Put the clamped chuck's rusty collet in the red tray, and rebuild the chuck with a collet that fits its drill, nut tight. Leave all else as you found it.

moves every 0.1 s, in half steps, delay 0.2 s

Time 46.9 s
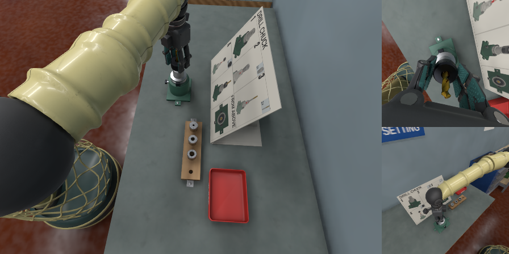C563 R490627378500600500587500451048e455550265

R500498500499390498500
R500500500500392500500
R500500500499388498500
R500498500499390498500
R498498501500410500500
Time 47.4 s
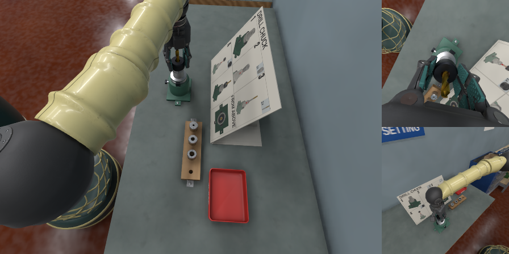C563 R490627378500600500589500545049e457557264

R498498501501452497500
R500500500
hold
hold
R500498500
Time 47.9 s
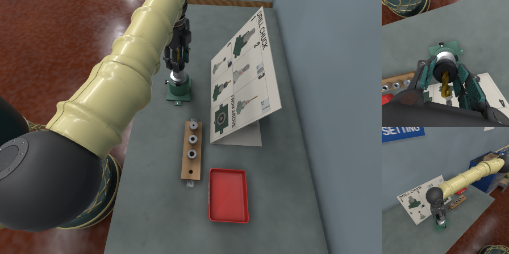C563 R490627378501600501556499583047e458560263

R500494500
R500490500
R500488500
R498498501500500500500
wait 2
R500500500
hold
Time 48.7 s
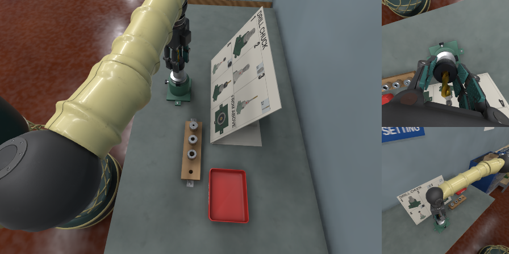C563 R490627378500600500556499583047e458559263

hold
R500498500500506500500
R500498500500514500500
R498496501500518500500
R498496501500518500500
R498496501500518500500
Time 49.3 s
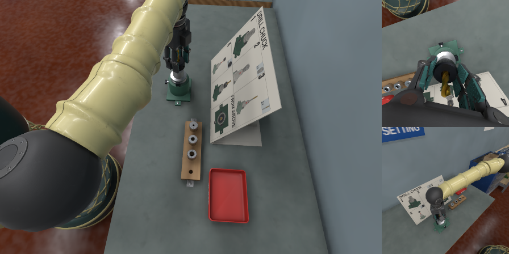C563 R490627378500600500562499579047e457559263

R500496500500518500500
R499496498500518500500
R499498498500516500500
R500498500500510500500
hold
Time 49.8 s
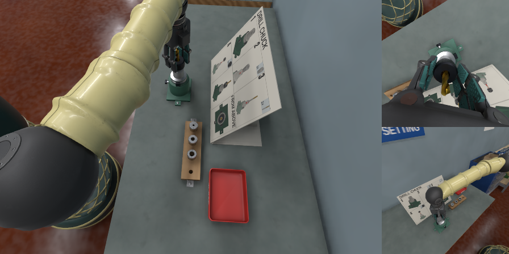C563 R490626377500600500574500567047e457557263

hold
hold
R498468501500508500500
R498436501500520500500
R496402498500544500500
